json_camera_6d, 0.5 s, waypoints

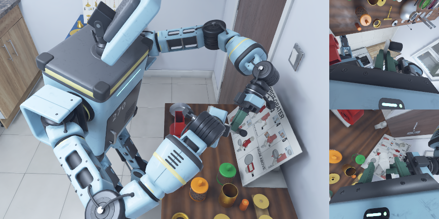R 182 55 815, 36 2 93, 28 -95 -9, 57. L 235 60 832, -50 86 6, 6 11 -99, 7. Base. Camera 1798, 0 -71 -70
{"right": {"position": [0.182, 0.055, 0.815], "rotation": [-0.888, -0.296, 0.351, 0.285, -0.955, -0.086], "gripper": 0.057}, "left": {"position": [0.235, 0.060, 0.832], "rotation": [0.861, 0.497, 0.106, 0.062, 0.106, -0.992], "gripper": 0.007}, "base": [0.000, 0.000, 0.000]}

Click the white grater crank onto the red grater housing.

{"right": {"position": [0.188, 0.055, 0.832], "rotation": [-0.891, -0.288, 0.352, 0.273, -0.958, -0.093], "gripper": 0.057}, "left": {"position": [0.235, 0.060, 0.832], "rotation": [0.861, 0.497, 0.106, 0.061, 0.105, -0.993], "gripper": 0.000}, "base": [0.000, 0.000, 0.000]}
